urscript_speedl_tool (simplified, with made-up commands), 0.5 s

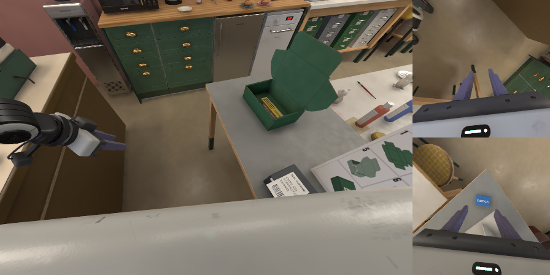R 783 439 -110, -1 100 0, -53 0 -85, 79. L -319 418 250, 7 92 39, -83 -17 54, 44. Base. Head -5 57. Camera 548, 0 84 54, 100 0 0

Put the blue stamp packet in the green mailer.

right: speedl(in_tool([0.016, 0.014, 0.001, 0.00, 0.00, -0.03]), a=5)
right: rq_move(97)
left: speedl(in_tool([0.000, 0.000, 0.000, 0.00, 0.00, 0.00]), a=5)
left: rq_move(168)
set_base([0.000, 0.000, 0.000])
set_head([0.00, 0.00])
